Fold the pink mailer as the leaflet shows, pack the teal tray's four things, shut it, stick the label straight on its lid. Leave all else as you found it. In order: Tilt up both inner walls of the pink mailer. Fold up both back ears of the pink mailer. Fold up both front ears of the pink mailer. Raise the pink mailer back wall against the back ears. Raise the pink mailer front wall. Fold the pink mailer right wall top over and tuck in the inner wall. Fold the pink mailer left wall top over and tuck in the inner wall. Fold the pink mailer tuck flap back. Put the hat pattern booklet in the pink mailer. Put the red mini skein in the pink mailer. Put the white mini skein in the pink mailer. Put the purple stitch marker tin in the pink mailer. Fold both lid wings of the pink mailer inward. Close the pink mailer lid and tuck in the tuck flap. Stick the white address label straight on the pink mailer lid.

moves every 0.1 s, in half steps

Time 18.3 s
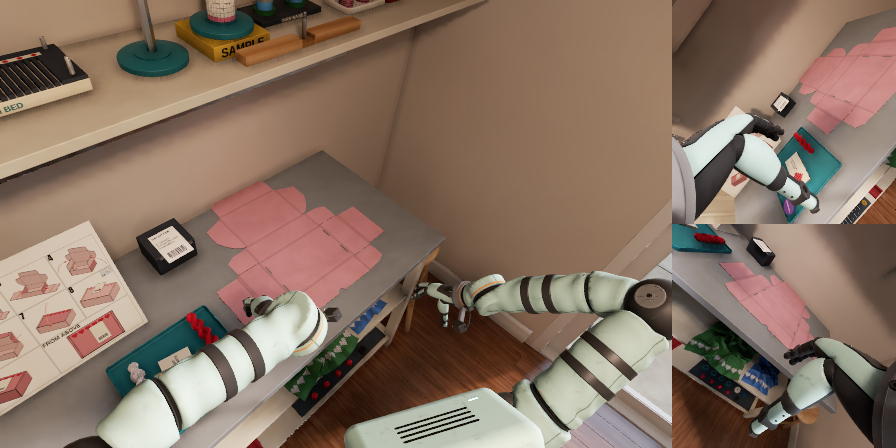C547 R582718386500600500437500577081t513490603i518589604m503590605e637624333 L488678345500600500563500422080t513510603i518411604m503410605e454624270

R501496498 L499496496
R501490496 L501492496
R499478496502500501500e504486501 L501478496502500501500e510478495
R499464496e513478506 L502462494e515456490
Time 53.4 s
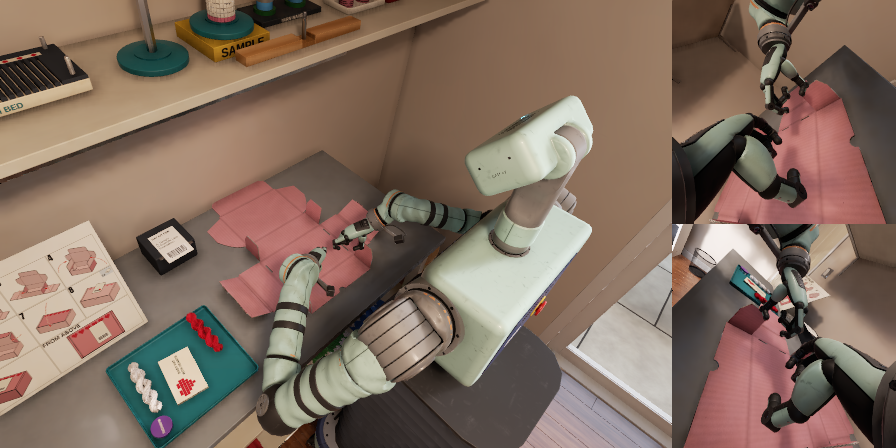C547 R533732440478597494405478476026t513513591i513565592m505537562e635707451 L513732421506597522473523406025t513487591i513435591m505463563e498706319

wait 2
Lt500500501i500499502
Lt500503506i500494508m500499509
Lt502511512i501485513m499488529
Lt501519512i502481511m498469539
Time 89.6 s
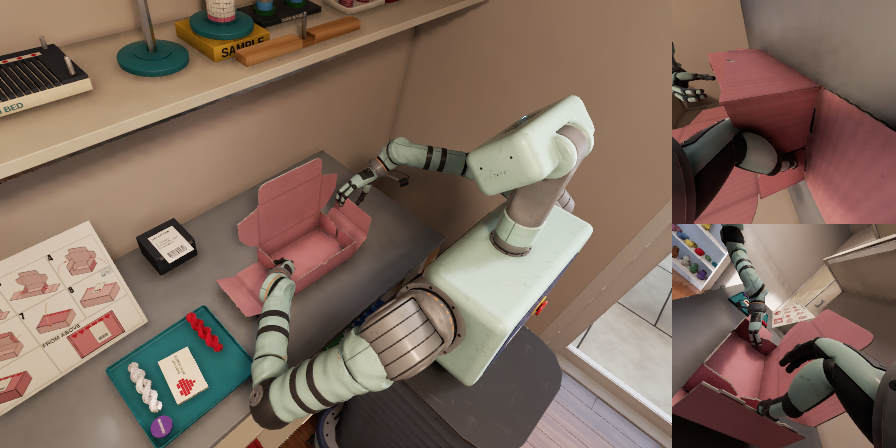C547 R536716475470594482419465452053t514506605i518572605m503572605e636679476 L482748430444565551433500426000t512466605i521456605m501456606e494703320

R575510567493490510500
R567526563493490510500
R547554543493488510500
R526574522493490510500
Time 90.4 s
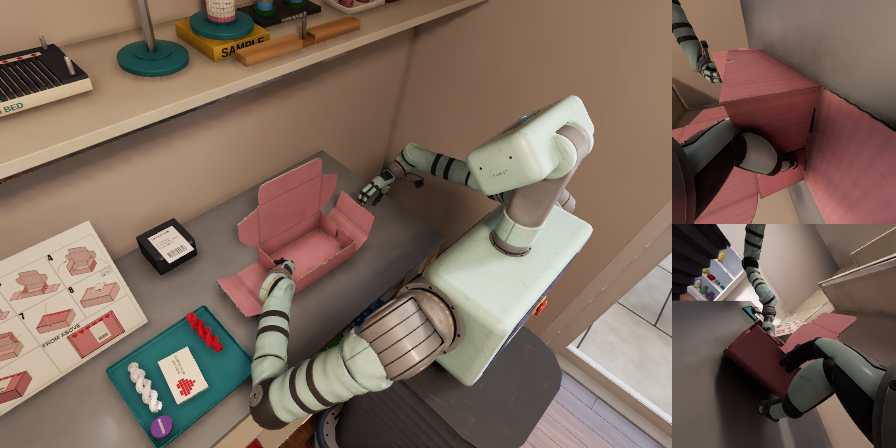C547 R551729488462588472430453447052t513507604i518572605m503572605e638686471 L482748430444565551433500426000t512466605i521456605m501456606e494703320

R489512489t500505500i500495500m500495500
R477526481500502500500
R473530476t500505500i500495500m500495500
R474526475500502500500t500503500m500499500
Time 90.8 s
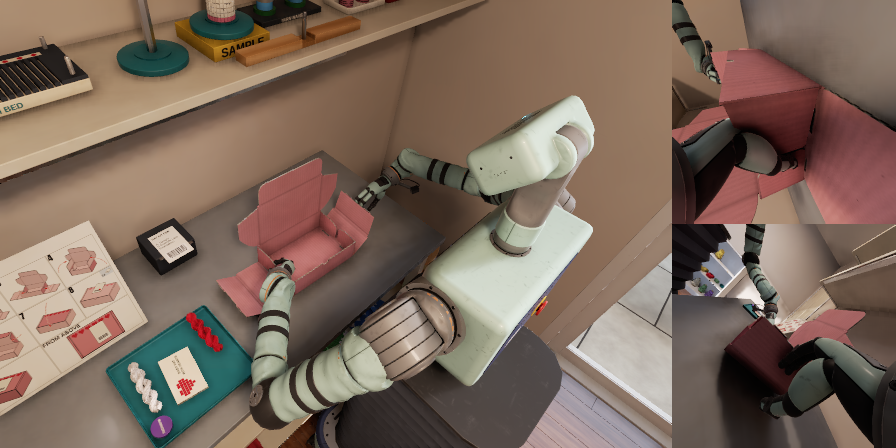C547 R548734485462588472429453447044t513511604i518567605m503567605e635689470 L482748430444565551433500426000t512466605i521456605m501456606e494703320

R468502469t500512499i500493500m500497500
R460480461t501521496i499487498m500494499
R457470458t501524494i499484497m500491498e493494504
R457472458t499493501i500504500m500501500
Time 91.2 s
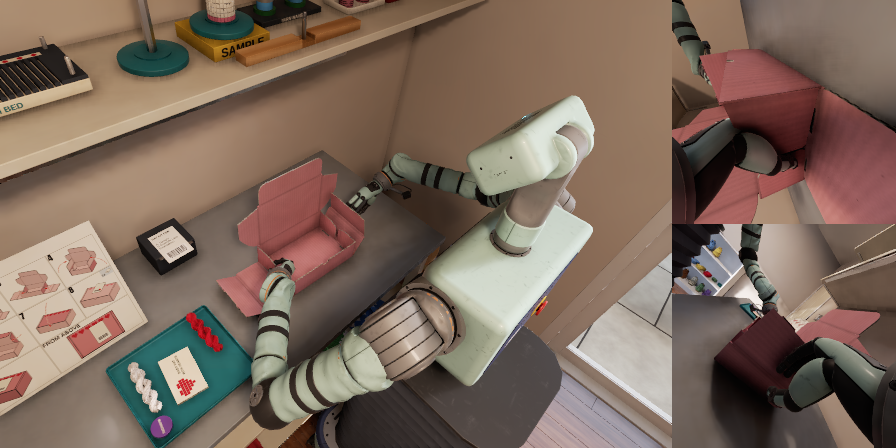C547 R540733478462588472429453448017t514529602i517556604m503561604e632690469 L482748430444565551433500426000t512466605i521456605m501456606e494703320

R460482461m500505502
R463496464m500508502
R464502465
R464504465i500503501m500501500
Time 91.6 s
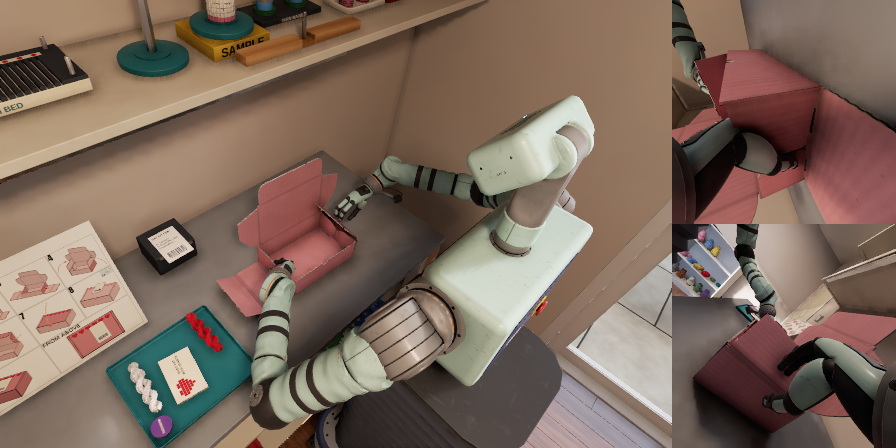C547 R532731471462588472429453448037t512515605i518564605m503566606e628691469 L482748430444565551433499426000t512466605i521456605m501456606e494703320

R468510469504500496500i500503501m500499500
R476514476510502490500
R480518483518504487500
R483520489525506488500
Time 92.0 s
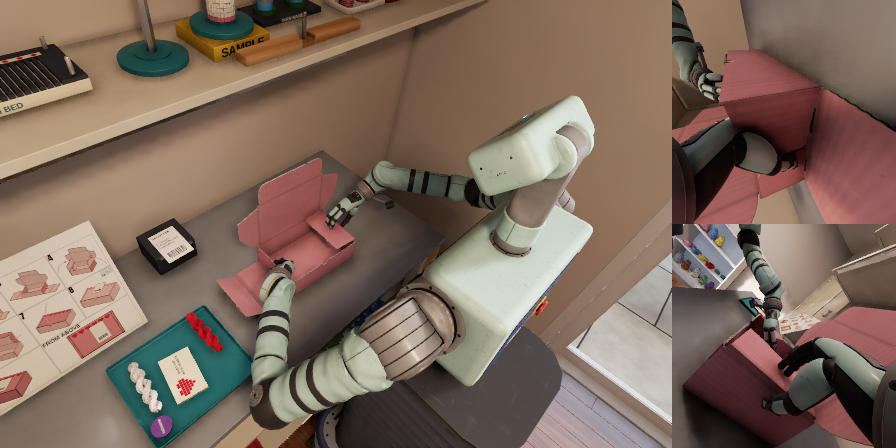C547 R527734466466591477426459447040t512514605i518566606m503565605e624691469 L482748430444565551433499426000t512466605i521456605m501456606e494703320

R489516495528506491500i500499500
R491512497530506492500
R493512499530506495500
R493512499530504495500
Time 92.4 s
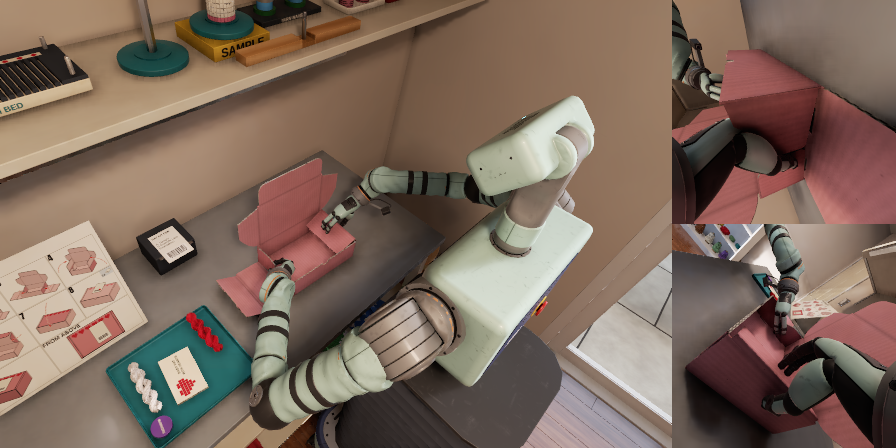C547 R524738466471596499422476443040t512513605i518566606m503566606e624689471 L482748430444565551433500426000t512466605i521456605m501456606e494703320

R494512500531504497500
R496514501531504499500i500499499
R496516504533502501500
R496516504533502501500
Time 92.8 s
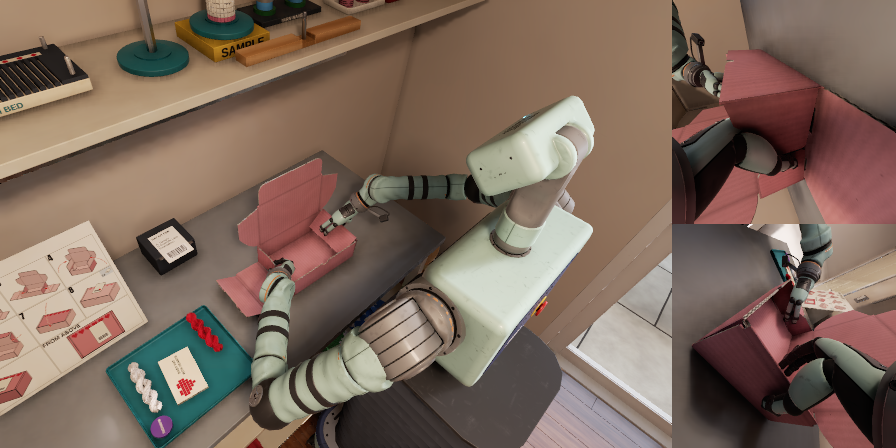C547 R523741467472593524420492441040t512513605i518567605m503566606e624689470 L482748430444565551433500426000t512466605i521456605m501456606e494703320

R496514504531502502500i500498500
R497514506528502502500
R499514507527500504500i500497500
R499514507526500505500
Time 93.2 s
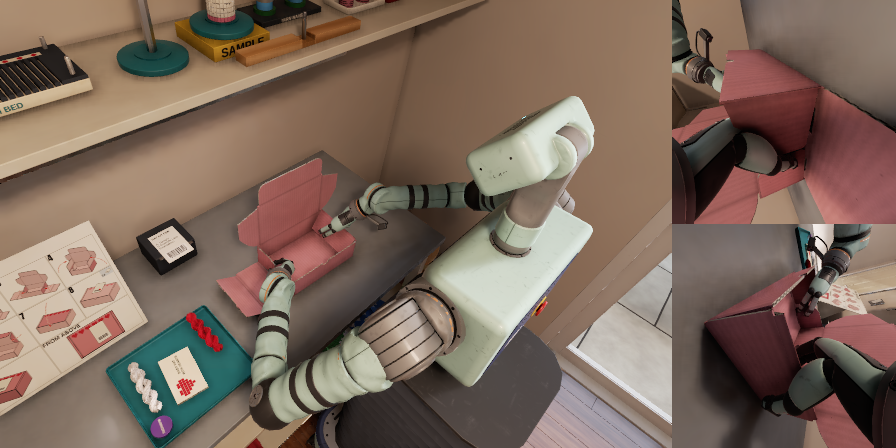C547 R523744469471585544419502441040t512513605i518566605m503566606e625693467 L482748430444565551433500426000t512466605i521456605m501456606e494703320

R504506515524502507500
R509496522521502507500
R507496518513502504500
Ri499493500m500498499
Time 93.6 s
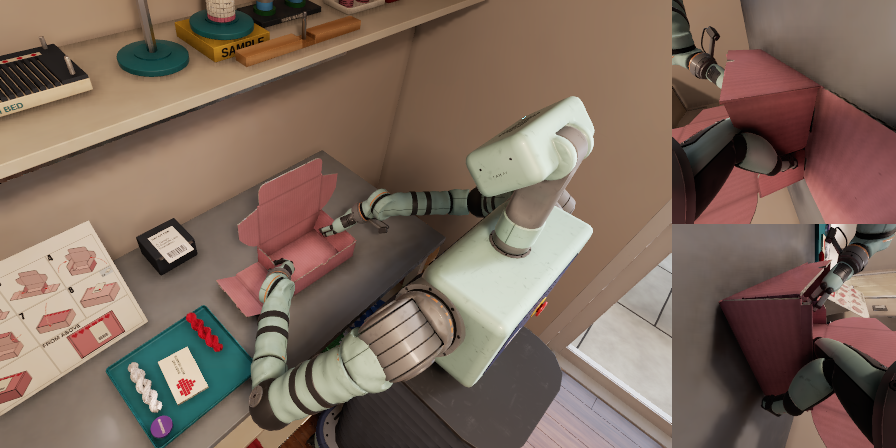C547 R523744472467577555419507442043t512513605i518570605m503568606e627696464 L481748430444565551433500426000t512466605i521457605m501456606e494703320

Ri499491500
Ri499490500m500496499
Rt500503500i499497500m500499499
Rt500505500i499499500m500499500
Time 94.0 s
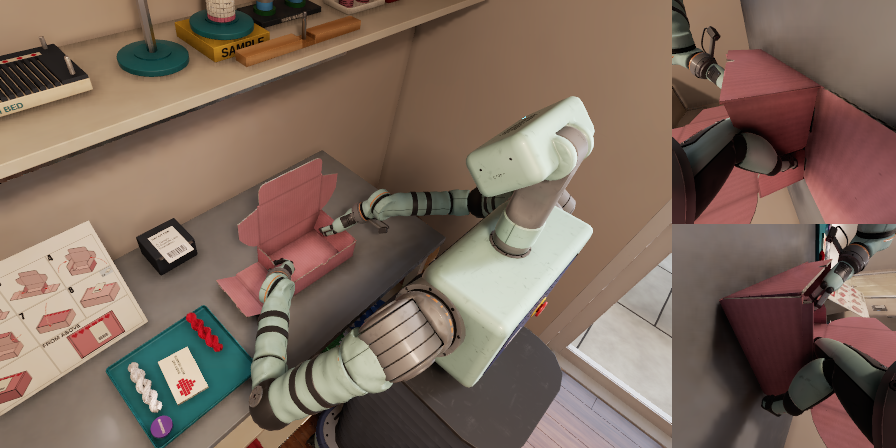C547 R524745472467577555419507442043t512513605i518570605m503568605e627697464 L481748430444565551433500426000t512466605i521457605m501456606e494703320

Ri499500500
Rt500504500i500499500m500499500
Rt500504500i500499500m500499500
Rt500504500i500499500m500499500
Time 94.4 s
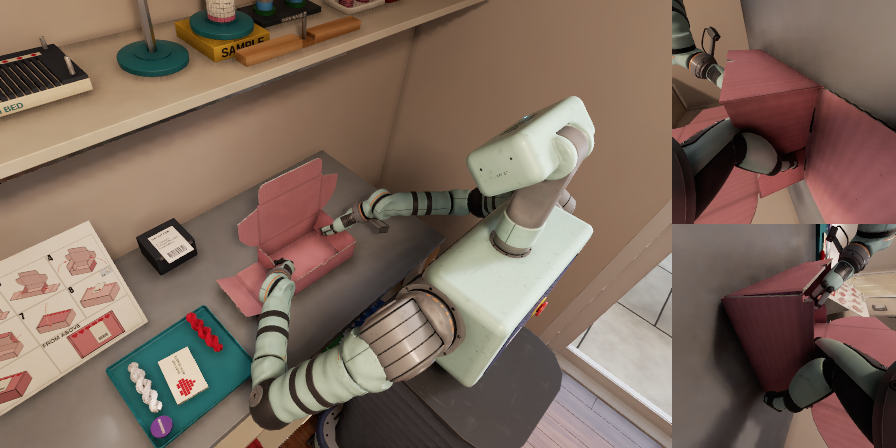C547 R524745473467576556418507442040t512520605i518574605m504571605e627696464 L482748430444565551433500426000t512466605i521457605m501456606e494703320

Rt500504500i500499500m500499500
Rt500504500i500499500m500499500
Rt500504500i500499500m500499500
Rt500504500m500499500
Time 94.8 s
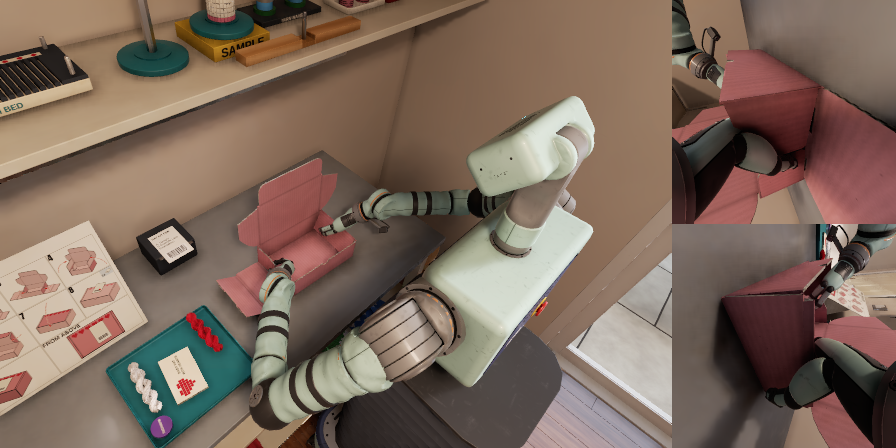C547 R524745473467576556418507443036t513524605i518575605m504571605e627696464 L482748430444565551433500426000t512466605i521457605m501456606e494703320

hold
Rt500503500m500499500
Rt500503500
Rt500503500
Rt500504500m500499500
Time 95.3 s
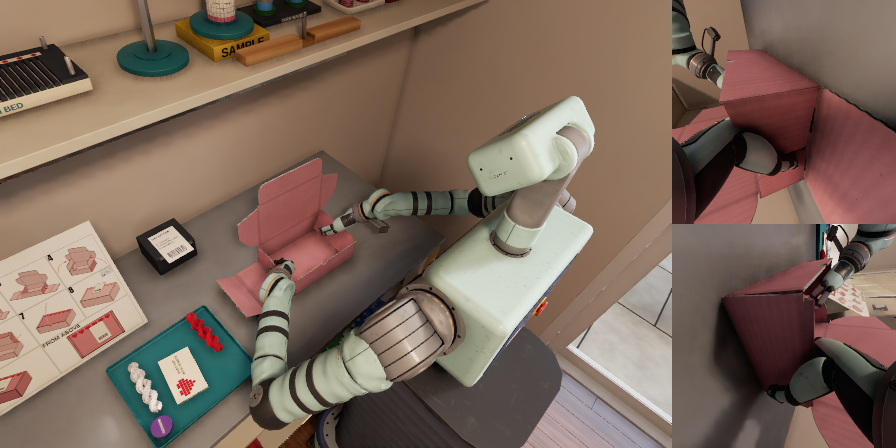C547 R524745473467576556418507443033t513528605i518575605m504572605e627696464 L482748430444565551433500426000t512466605i521457605m501456606e494703320

hold
Rt500504500
Rt500504500m500499500
Rt500504500
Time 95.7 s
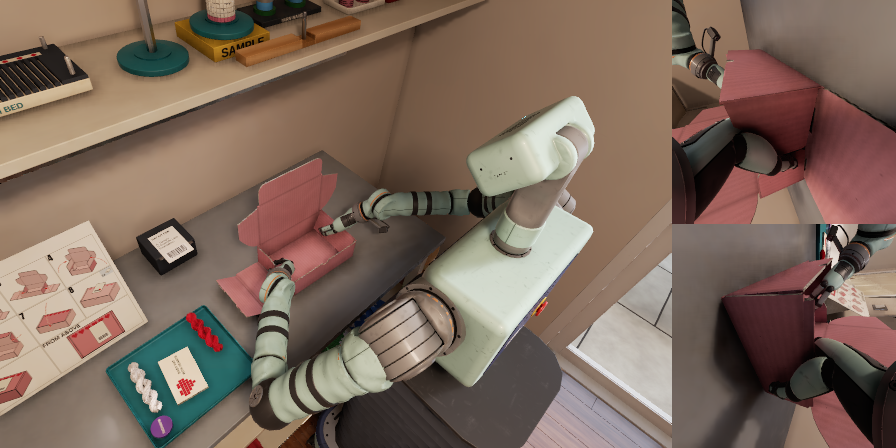C547 R524745473467576556418507443028t513533605i518575605m504572605e627696464 L482748430444565551433500426000t512466605i521457605m501456606e494703320

Rt500504500
Rt500502499i500496501
Rt501513494i500488500m500494499
Rt503525486i499479498m500489498
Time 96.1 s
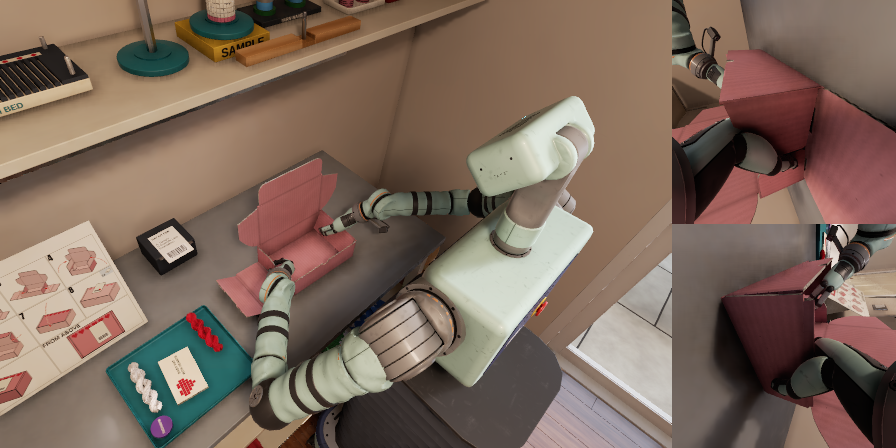C547 R524745473467576556418507443021t513538603i518573605m504571605e627696464 L482748430444565551433500426000t512466605i521457605m501456606e494703320

Rt505531479i499471495m500485497
hold
R500504500t505529481m500487497
R499510499t506528482i499477494
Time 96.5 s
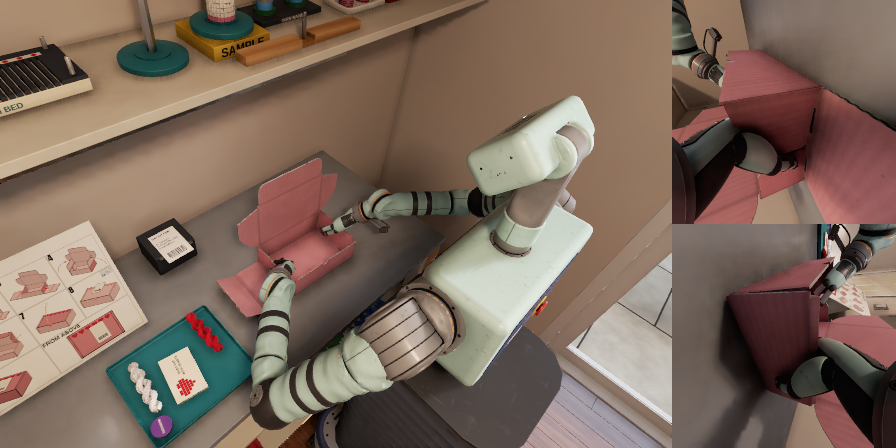C547 R524745474467577556418507443012t512542601i518567605m504567605e627696464 L482748430444565551433500426000t512466605i521456605m501456606e494703320

R499512499
R499514496
R497518497
R497522497501500499500
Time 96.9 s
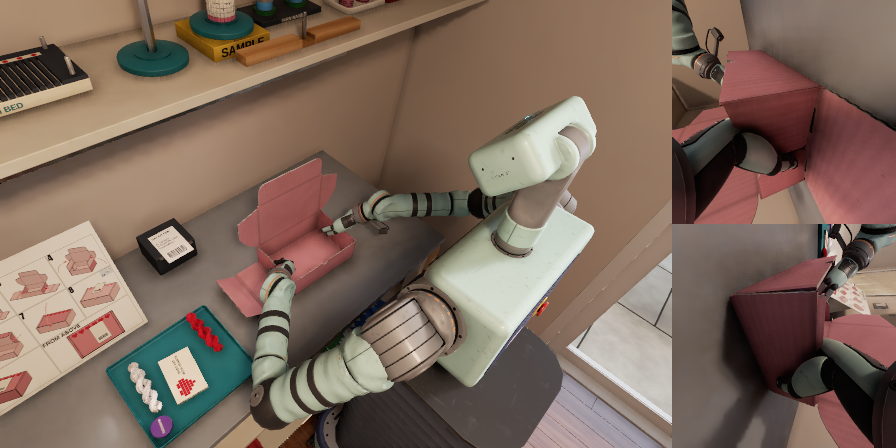C547 R524747474468576556418506443007t510543601i517562604m503563604e627697463 L482748430444565551433499426000t512466605i521456605m501456606e494703321

R500526497
R499528499t508527482
R499528499i500485496
R500528500t509527481
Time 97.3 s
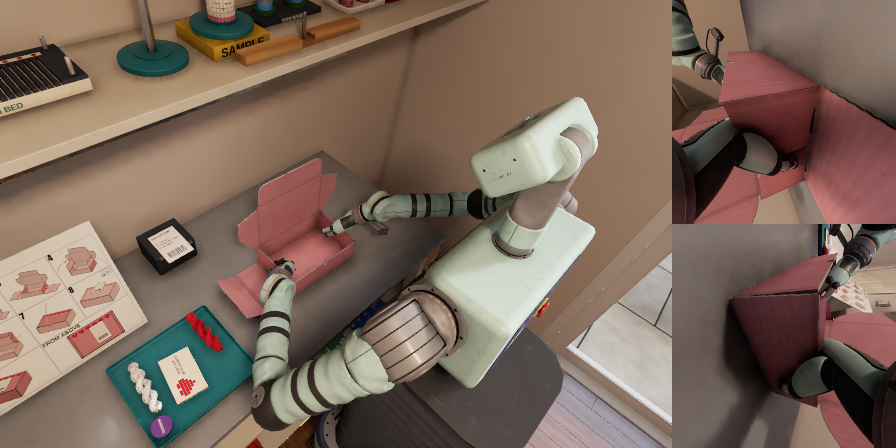C547 R524747473469577555417507444004t508542601i516558604m503560603e626697463 L482748429444565551433499426000t512466605i521456605m501456606e494703321

hold
Rm500496499
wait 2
R499530501507496498500
R499532501510496496500
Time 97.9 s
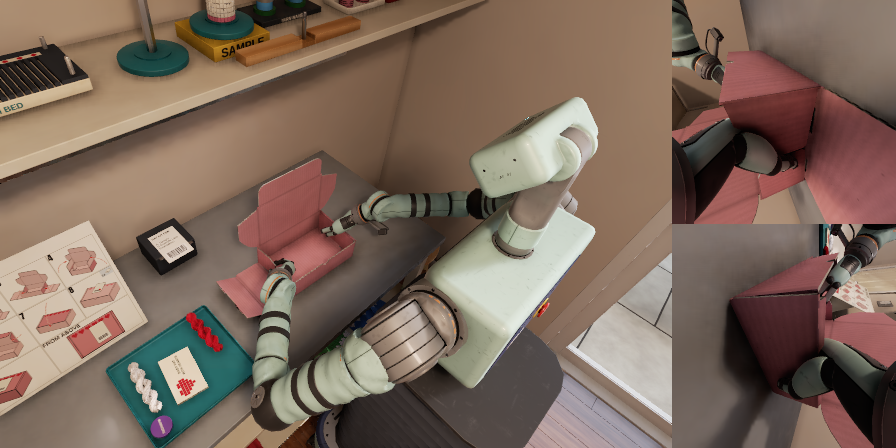C547 R524747473470578555417508444004t507542601i516558604m503560603e626697463 L482748429444565551433499426000t512466605i521456605m501456606e494703320

R501534501511496494500
R501534501511496494500
hold
hold
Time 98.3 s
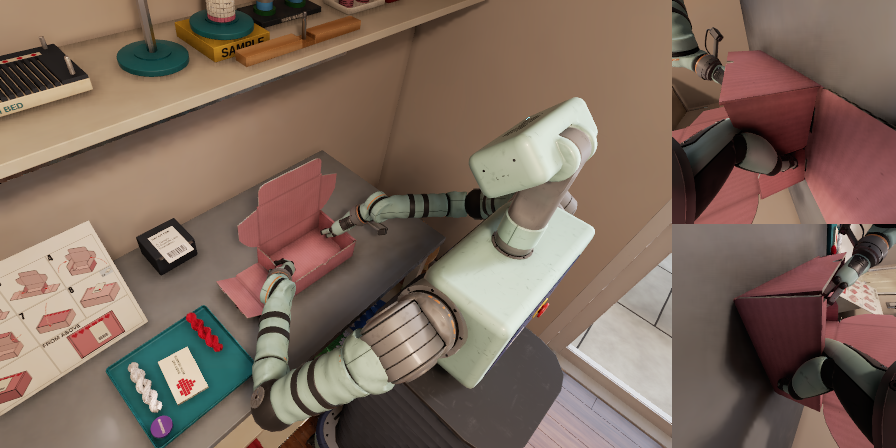C547 R524748473473577558418513444005t507542601i516558604m503560603e625697463 L482748429444565551433500426000t512466605i521456605m501456606e494703320

R500530503
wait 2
R500530503503496503500t510523487i501491498m501499500
R500528503502496507500t509518490i501495499m501501500
R500528503500498508500t508515493i501497500m500502501
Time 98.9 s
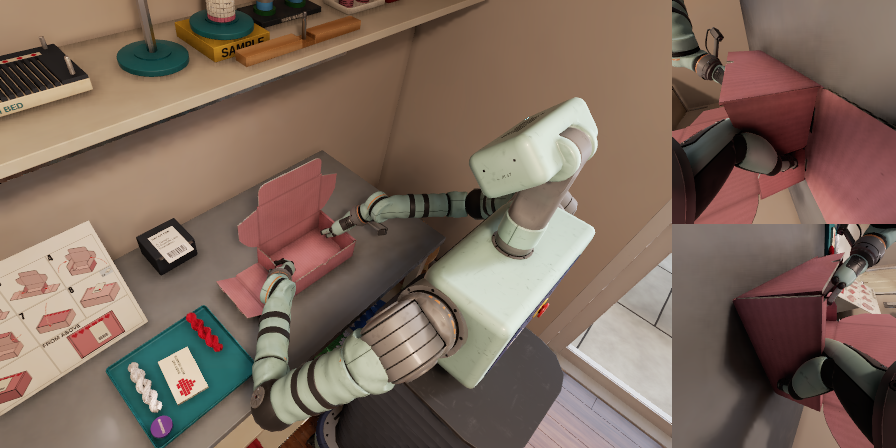C547 R524748473471577557418510444005t507541601i516558604m504560603e625697463 L482748429444565551433499426000t512466605i521456605m501456606e494703320

R500526503500496508500t508513494i501499500m500503501
Rt508512495i501501500
Rt507511495i500502500m500502500
Rt507511495m500502500
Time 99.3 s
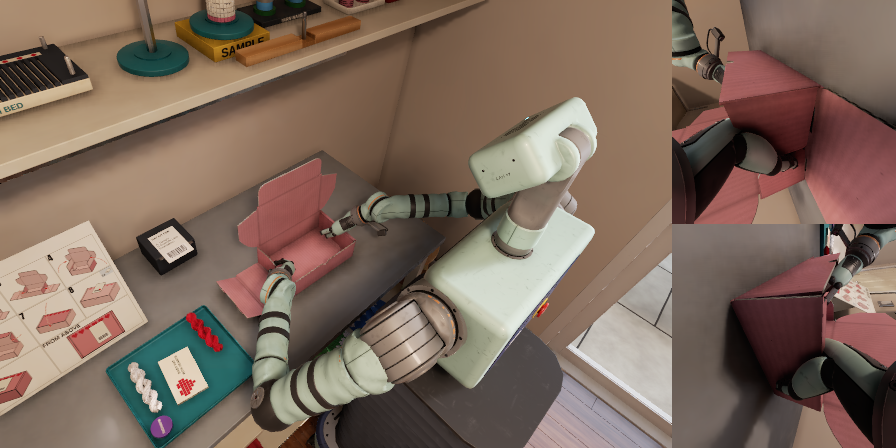C547 R524748473470578555417508444008t507539602i517558604m504563604e626697463 L482748429444565551433500426000t512466605i521456605m501456606e494703320

Rt507510496i500502501
Rt506510496
Ri500502500
Ri500501500
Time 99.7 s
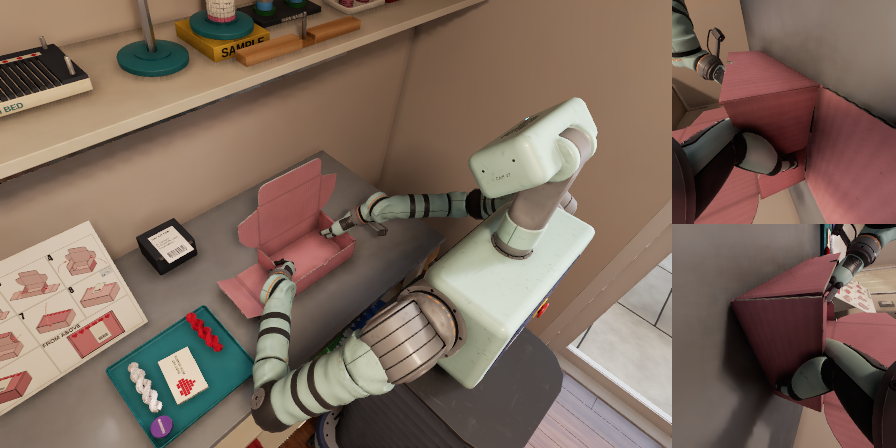C547 R524749473470578555418508444011t508539603i517561605m504564604e626697463 L482748429443565551433500426000t512466605i521456605m501456606e494703320

hold
R500524506t505505498i500501500m500501501
R499522504t504492501i500501500m500500501
R497518503t504479502i500502500
R496512501t503478501
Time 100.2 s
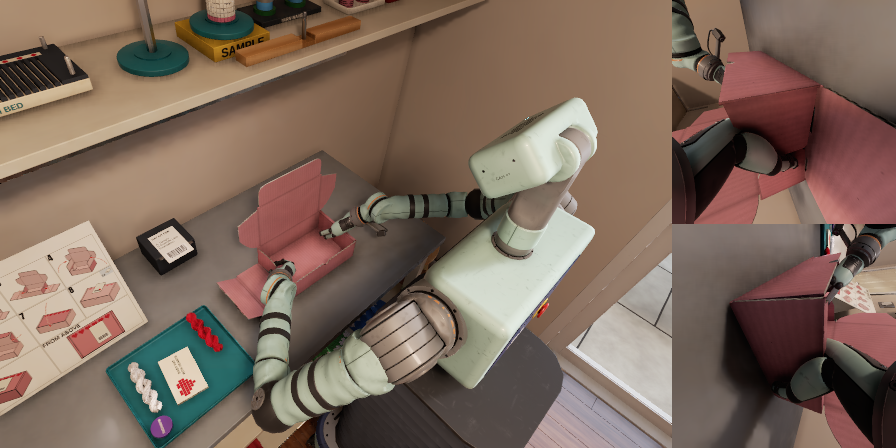C547 R523749472470578555418508443019t512532604i517562605m504564605e625697463 L482748429443565551433500426000t512466605i521456605m501456606e495704320

R497504503506498506500t502478500
R497494503t501485499
R500484503t500493500
R501476504t499501500
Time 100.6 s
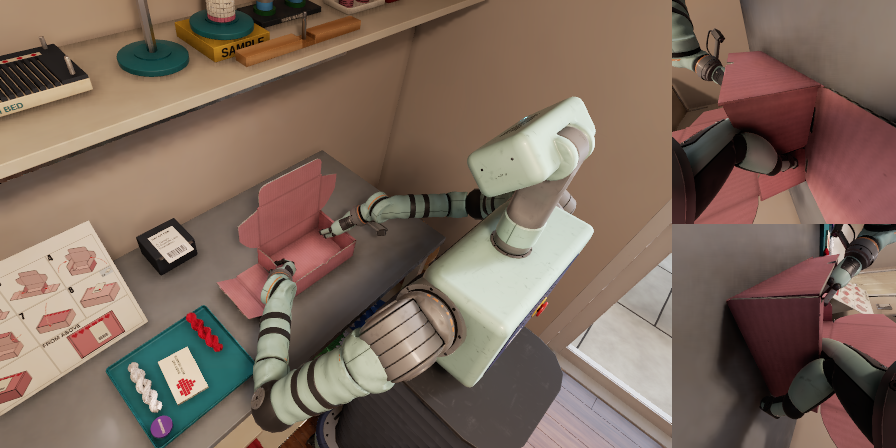C547 R523747472468577556418508443041t513510604i517563605m504564605e626697463 L482748429444565551433500426000t512466605i521456605m501457606e495704320

R503480503
Rt500504500
hold
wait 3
R497500500
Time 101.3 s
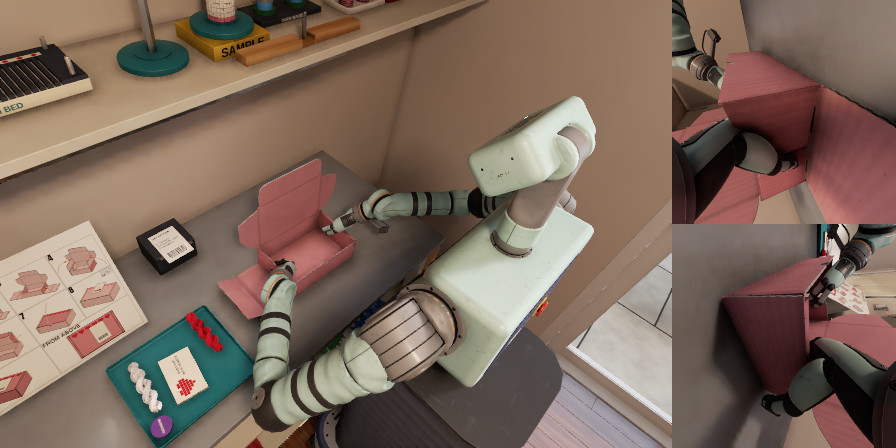C547 R524745473467576556418507443037t513514604i517563605m504564605e627697464 L482748429444565551433500426000t513466605i521456605m501457606e495704320

R496502501
hold
hold
R499490499t500498500i500503500m500502500 L493514499t503474488
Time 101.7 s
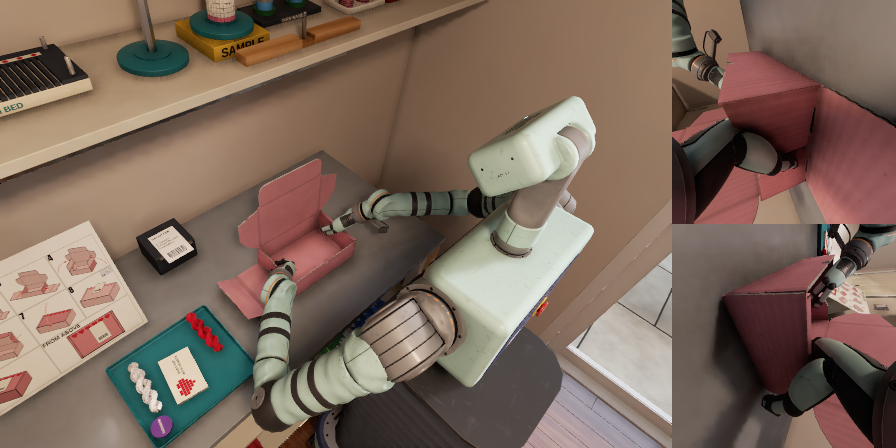C547 R524745473467576556418507443037t513514604i517563605m504564605e627697464 L482748429444565551433500426000t513466605i521456605m501457606e495704320

R499482499t500493500i500508500m500508500 L493510499t501488496i498506498m502504498
R500474497t500487500i500513500m500513500 L493504499t500501500i500499500m500499500
R504468496t500483500i500517500m500517500 L493492499
R507458493t500482499i500517499m500518500 L496466496t500501500i500498500m499498500
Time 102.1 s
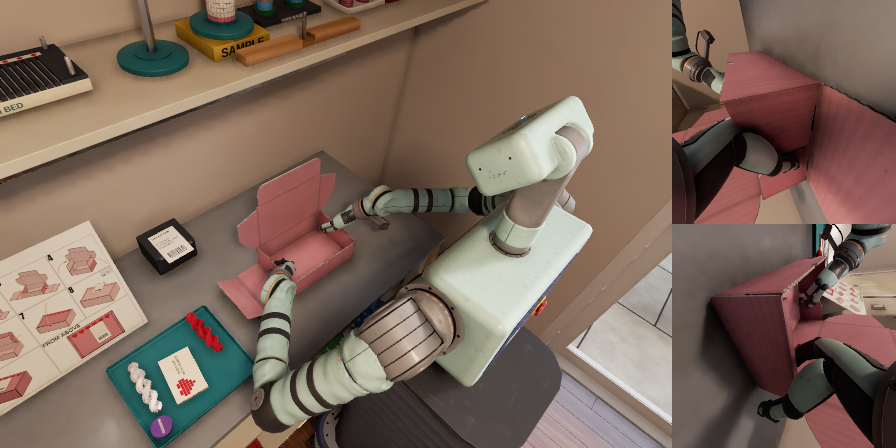C547 R524740473468576556418507443060t513503604i517576605m503576605e628695465 L482747429443564552432499426001t513468605i521455605m501455606e495704319

R506452491t500486499i500513499m500514500 L500436494t499501500i500498500m499498500
R507452493m500508500 L508422491t499503499i501496499m499496499
R507458493 L510426490t500509499i500490500m500488499
R506474494 L507454493t500513499i500485500m500486499
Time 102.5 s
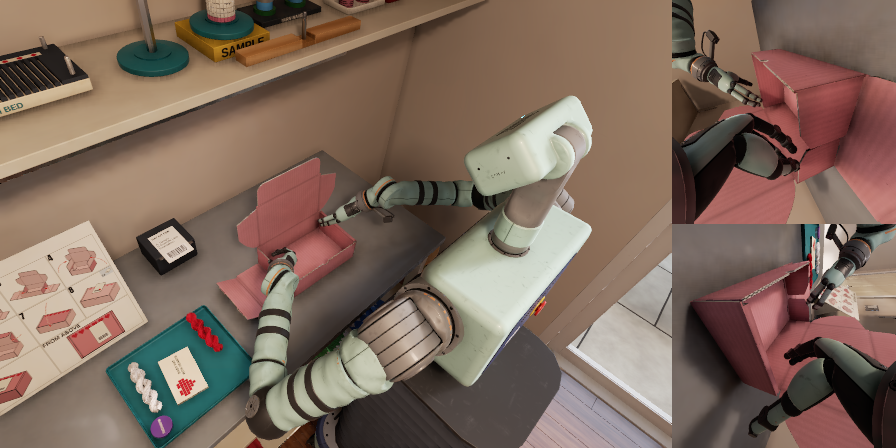C547 R525731472467576556418507443081t513490603i517589604m503589605e629692468 L482734428442562553432500426005t512470605i521452604m500452606e493702316

Lt500516500i498482501m502485500e506502500
Lt500517500i499481501m502484500
Lt500518500i497481500m502483500
Lt500519500i498481500m502481500
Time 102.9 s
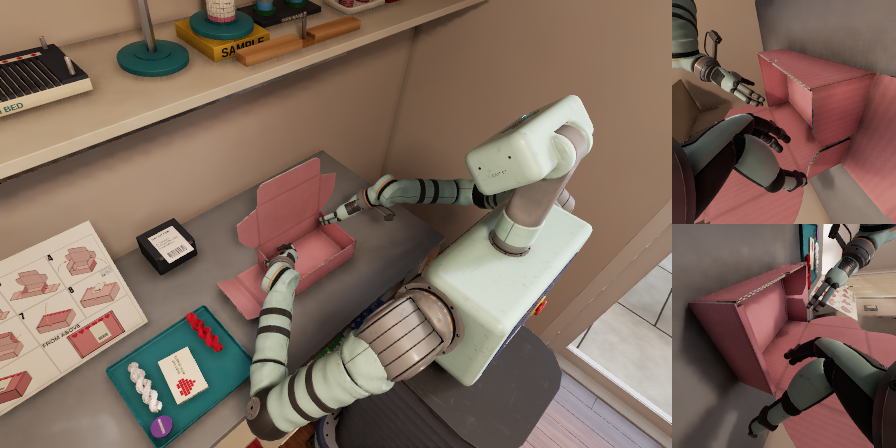C547 R525729471468576556418507443081t513489603i517589604m503590605e629691468 L483730428442561553432500426042t512488605i520431606m502434605e494702315

Lt500519499i498486499m501481500
Lt500515498i499490499m501485500
R504498499 L504498499i500494498
Li500496499
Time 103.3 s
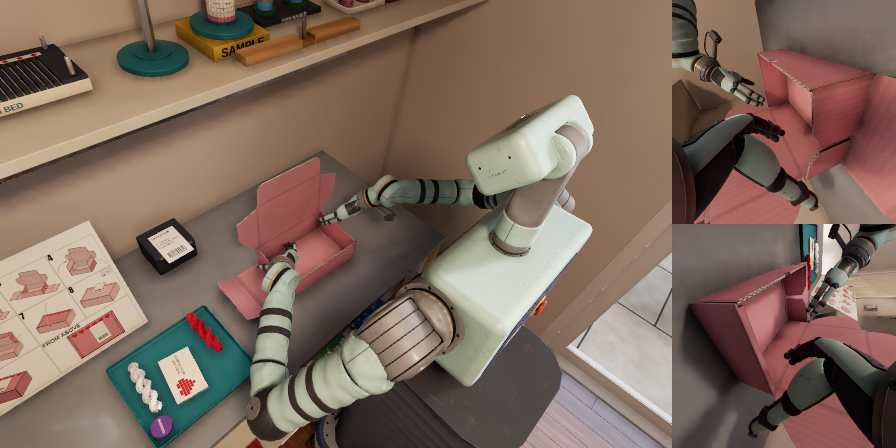C547 R525729471468576556418507443081t513489603i517589604m503590605e630691468 L483731427442561553432500426080t512509604i518412605m503411606e494702315

hold
hold
hold
R491494486484500490500 L491492492494498483500t500490502i500505501m500505500
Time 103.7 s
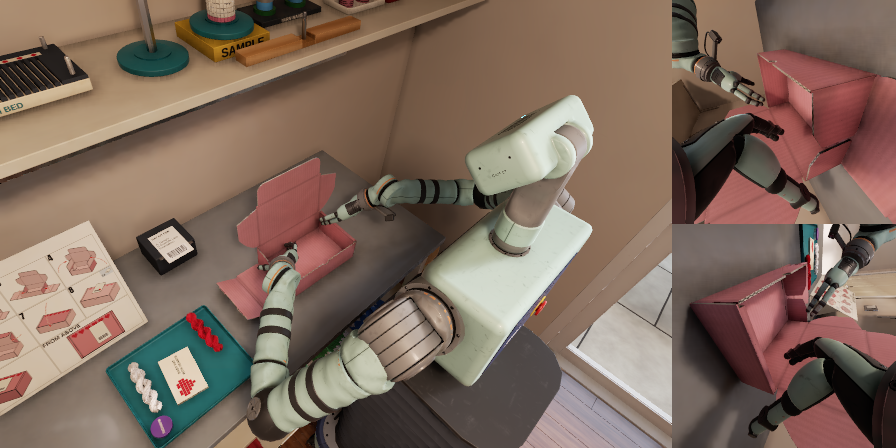C547 R525730471468576556418507443081t513489603i517589604m503590605e630691468 L483731427442561553432500426080t512511603i518411604m503410605e494702315

R481492473470500482500 L483486486487496468500t500484502i500511501m500511500
R477492469464498479500 L479484485485494463500t500484501i500512501m500511500
R477494469464498479500 L477484483485494461500i500512500m500511500
R477494469464498479500 L478484482485494461500t500498500i500504500m500505500
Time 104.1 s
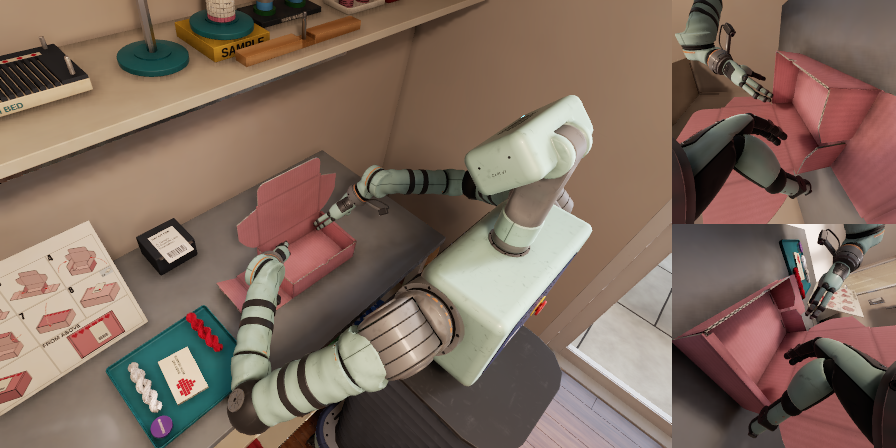C547 R521729465480591535420505441081t513489603i517589604m503590605e620686472 L479729424459580544437510423059t513495605i518424606m504422605e484693316

R477494469464498479500 L480484483487496462500t500499500i500504500m500505500
R478498468464498479500 L480486483485496463500t500497500i500501500m500500499
R475508465464498479500 L477486483484494462500t501489499i500505500m500502499
R465534461471500483500 L476488482485494461500t500499500i500501500m500501500
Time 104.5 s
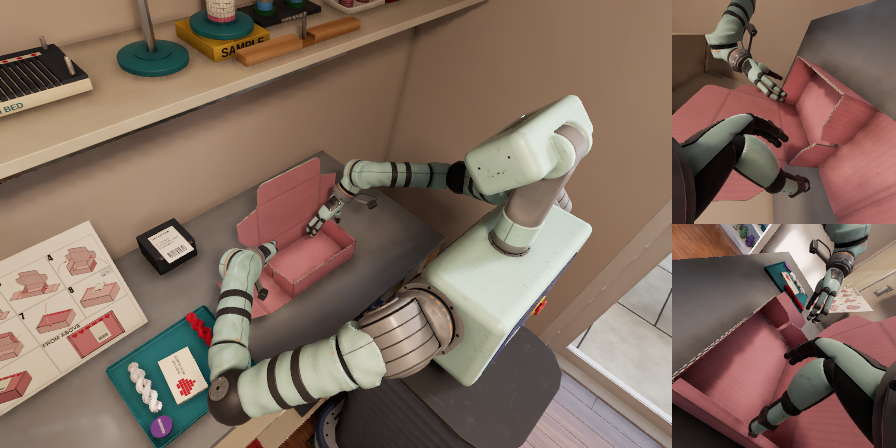C547 R517730458493599512421502439081t513489603i517589604m503590605e608683472 L476727421479591535443517420054t513493605i518427606m504425605e478684316

R461560457483500489500 L473492479485496461500t501489499i500509500m500507500
R470582465491500494500 L461496468485496463500t500505500i500499500m500502501
R483590478 L453504457487496468500m500501500
R493570487 L444522446493496479500
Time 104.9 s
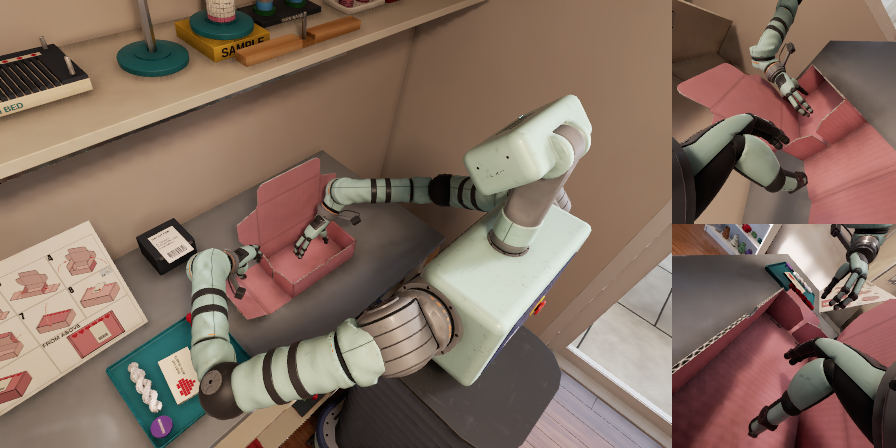C547 R509747450501600499421500439081t513489603i517589604m503590605e597689462 L467727413507597523452523415048t513490604i518430606m504429605e475680317

R500542497 L441542440497498492500
R503516500 L458568457
L481586479
R503512503 L499570499
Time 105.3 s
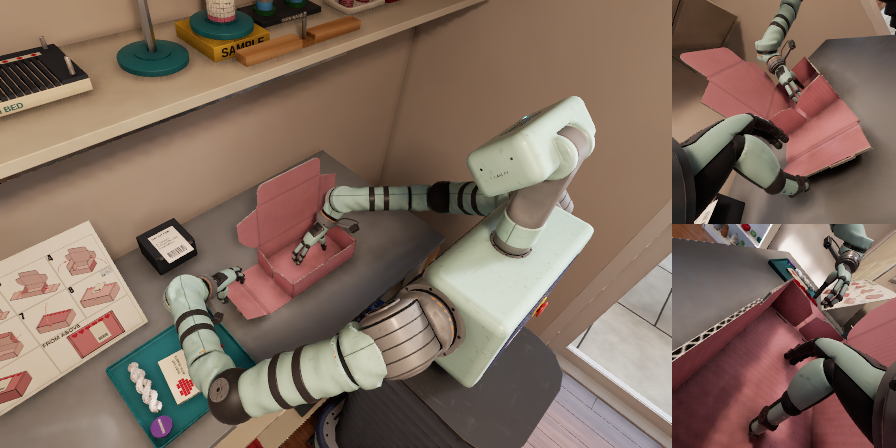C547 R508751449498600499421498439081t512489603i517589604m503590604e596691460 L458740404512597522454525415052t513493604i518428606m504428605e479686318

L507536510
L526498525
Rm500500502 L543474539
L545470540500500500500
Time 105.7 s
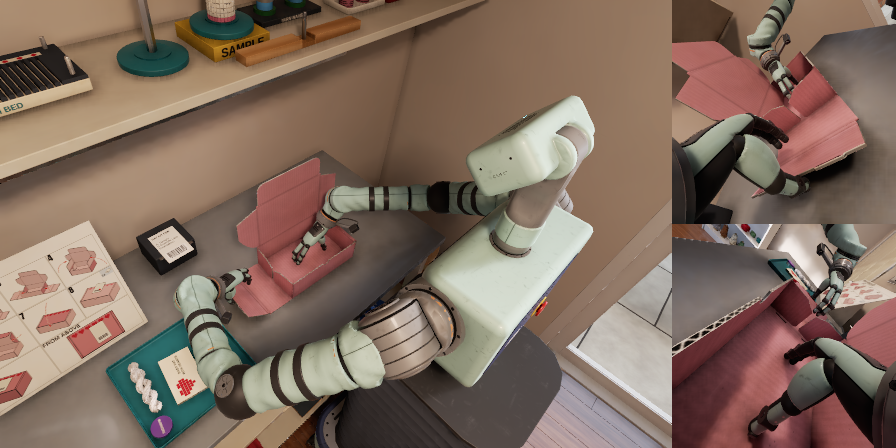C547 R508752449498600499421498439081t513489603i517589604m504590604e596692460 L463743409511597521454524415053t513494604i518428606m504428605e480688320

Rt500501500m499500502 L540474539
L533480535
L530480529
L530474529t500498500
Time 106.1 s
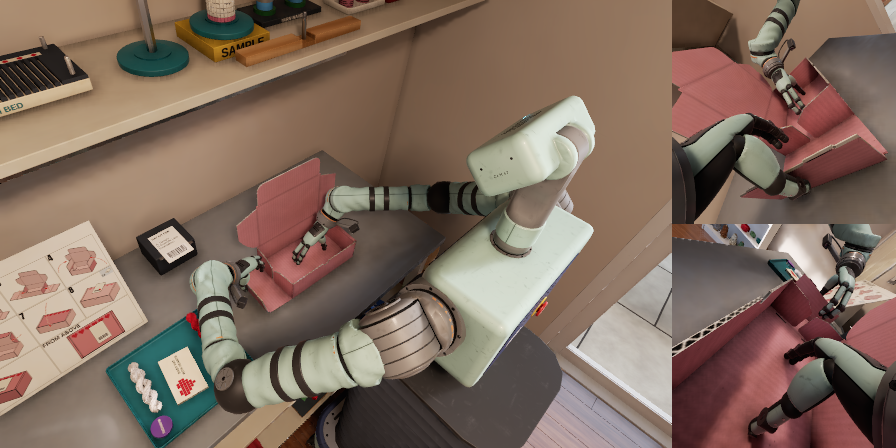C547 R508752449498600499421498439081t513489603i517589604m504590605e596692460 L470738416511597521454524415055t512496604i518428606m504428605e479687322

Rm499500502 L530466529
L533464532t501495501
L536466535
L539470538t502494501
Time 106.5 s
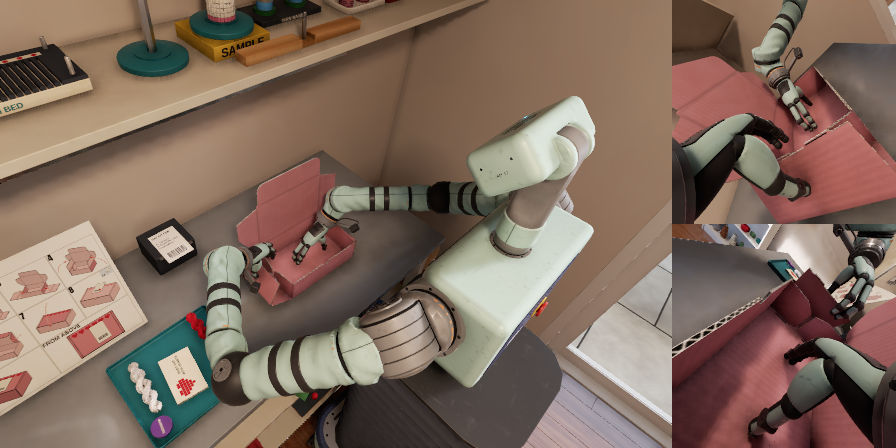C547 R508751449498600499421497439081t513489603i517589604m504589605e596692460 L478731423511597521454524415056t512497605i518428606m504428605e477685325

Rt500502500 L542476540t502493500
R503512500 L542484540t502493500
Rm499501501 L540494539
L536500535
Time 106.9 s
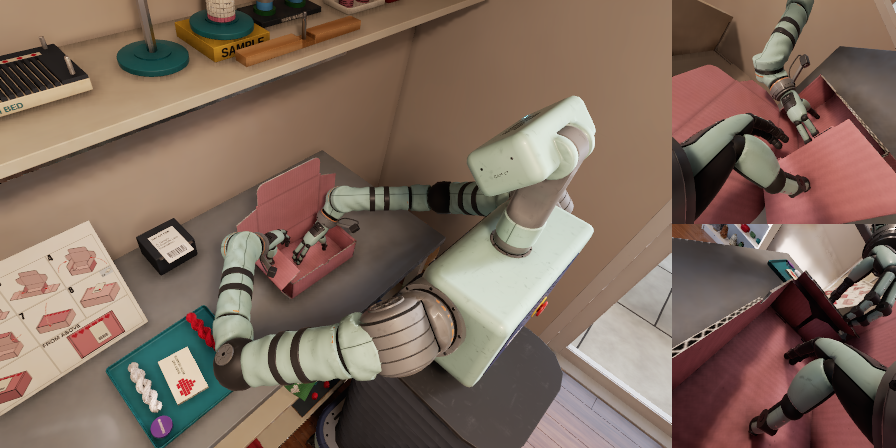C547 R508751449497600499421497439081t513490603i517589604m504590605e596692460 L486728431511597521454524415052t513493605i518428606m504428605e477685332

Rt500502500 L529504528
Rt500503500 L522510521
Rt500504501 L516508515t500499500
Rt500505501m499500501 L506476506
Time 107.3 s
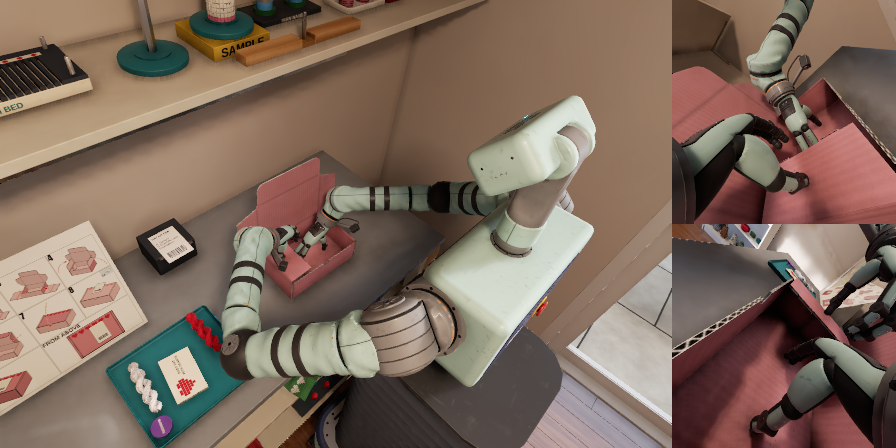C547 R509751449498600499421497439081t513491603i517589604m503590605e596692460 L492729436511597521454524415048t514489605i518428606m504428605e479686336

L494444492501500499500t499501500
Rt500504501 L470444462504504496500t499502500
L448462433508510494500
Rt500503501 L439472422511512491500t500502500
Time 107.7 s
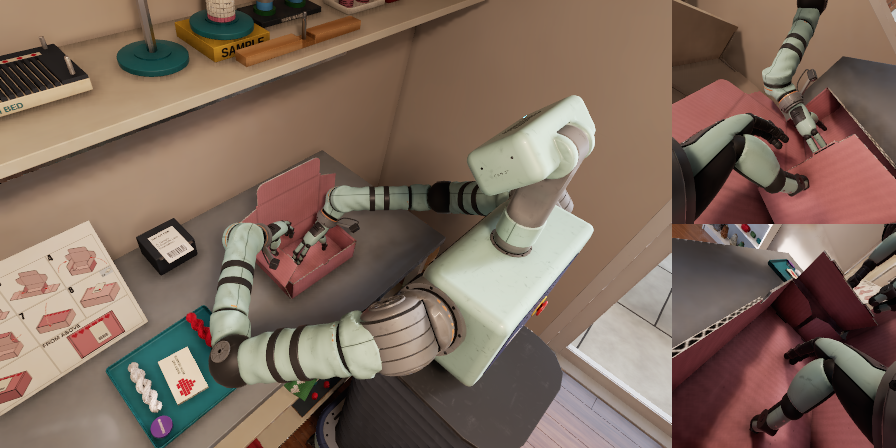C547 R509751449498600499421498439081t513492603i517589604m504590605e596692460 L486719429514596524452527417051t513492605i518428606m504428605e475682329

Rm499499502 L435478420511512491500
L431488422511510491500t500501500
L428500425510510493500
L427512429510512493500t500501500
